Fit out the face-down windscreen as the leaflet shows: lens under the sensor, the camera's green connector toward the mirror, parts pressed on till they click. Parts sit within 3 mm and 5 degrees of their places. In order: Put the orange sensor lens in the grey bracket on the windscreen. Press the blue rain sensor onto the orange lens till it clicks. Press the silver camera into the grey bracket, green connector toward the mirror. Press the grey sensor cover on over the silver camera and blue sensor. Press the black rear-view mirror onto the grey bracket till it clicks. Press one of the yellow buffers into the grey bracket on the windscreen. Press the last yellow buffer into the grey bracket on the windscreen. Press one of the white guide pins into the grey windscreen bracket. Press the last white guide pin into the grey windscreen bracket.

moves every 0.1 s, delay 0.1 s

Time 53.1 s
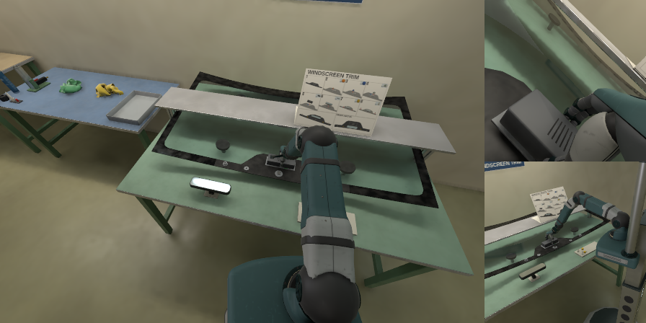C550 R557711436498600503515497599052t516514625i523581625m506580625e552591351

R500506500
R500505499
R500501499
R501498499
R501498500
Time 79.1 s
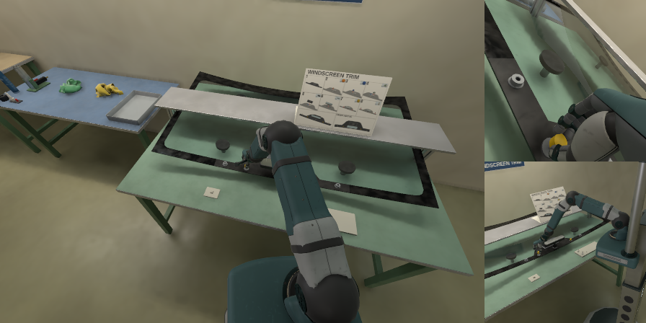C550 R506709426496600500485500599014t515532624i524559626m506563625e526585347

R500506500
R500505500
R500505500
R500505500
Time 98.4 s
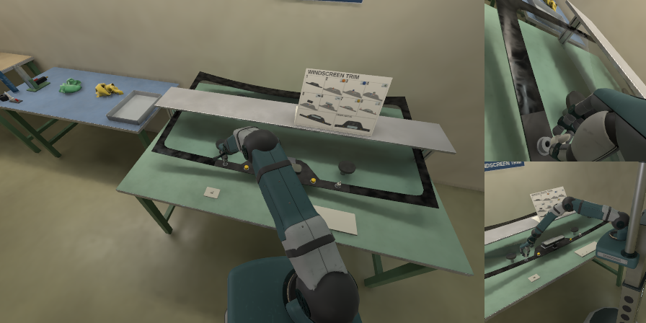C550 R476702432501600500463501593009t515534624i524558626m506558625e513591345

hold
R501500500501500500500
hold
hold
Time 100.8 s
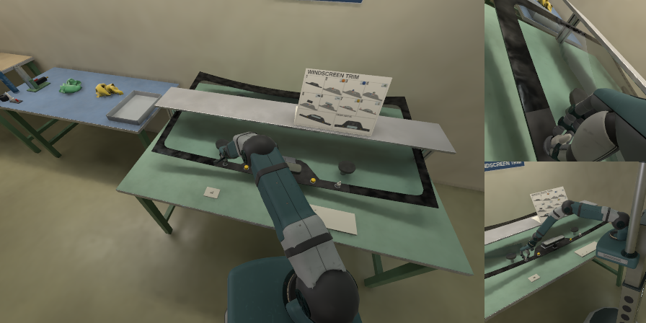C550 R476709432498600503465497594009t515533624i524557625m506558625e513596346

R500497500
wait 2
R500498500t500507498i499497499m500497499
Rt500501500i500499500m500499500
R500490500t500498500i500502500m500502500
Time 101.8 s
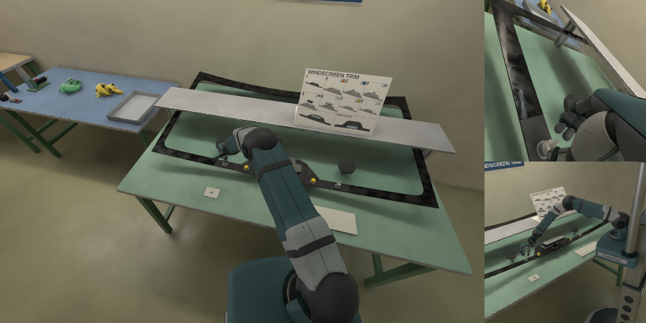C550 R476698429498600502465497594025t515526625i524566625m506566625e513588344

R499464450498496499500
R499473442498495499500
R498482442498495499500
R499492454498496499500
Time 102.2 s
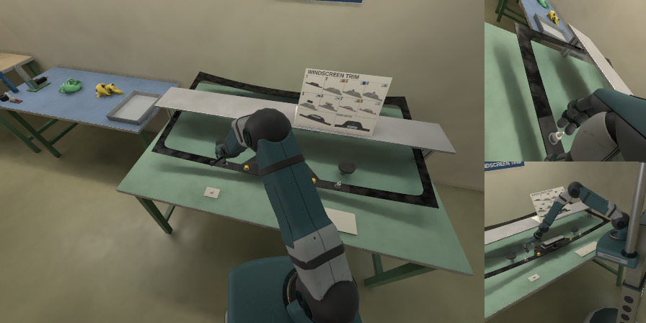C550 R475684409499600502459498591040t515519624i524574625m506574625e514566334

R499500468498497499500
R499503483
hold
hold
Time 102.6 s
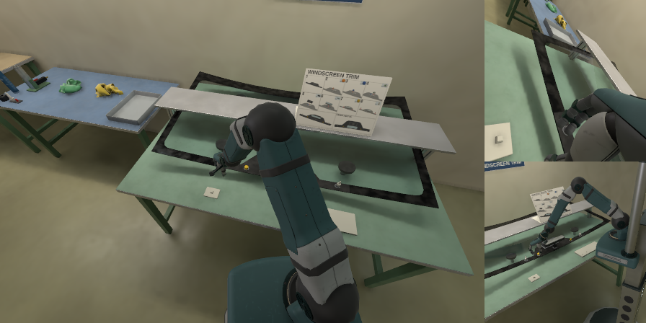C550 R475683397500600500456500590040t515519624i524574625m506574625e514559327

hold
hold
hold
hold
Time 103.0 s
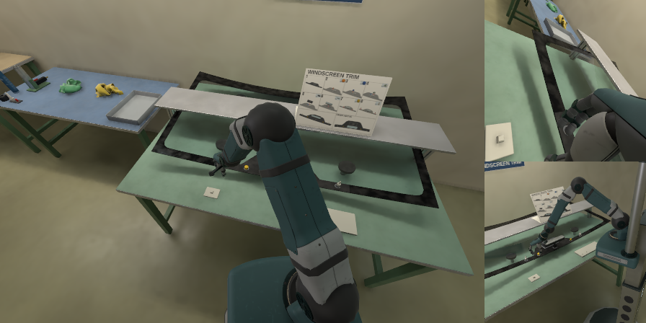C550 R475683397500600500456500590040t515519624i524574625m506574625e513559327

hold
hold
hold
hold
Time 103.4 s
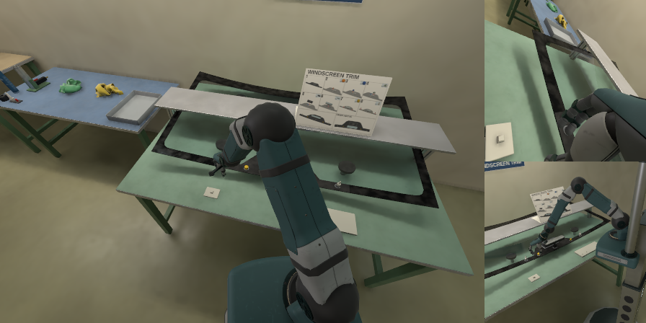C550 R475683397500600500456500590040t515519624i524574625m506574625e513559327

done
